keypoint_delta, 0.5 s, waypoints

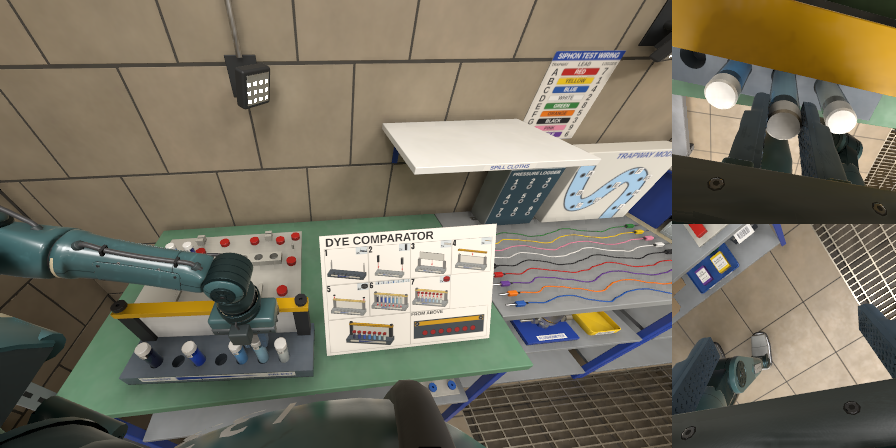R 400 575 -15, 8 94 32, 96 1 -28, 110. L -166 514 234, -1 100 0, 100 1 4, 24. Base. Head 15 40. Camera 1439, 0 64 76, 100 0 0

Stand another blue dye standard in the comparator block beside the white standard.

R500500500 L500524500476499499524499501 B500500500
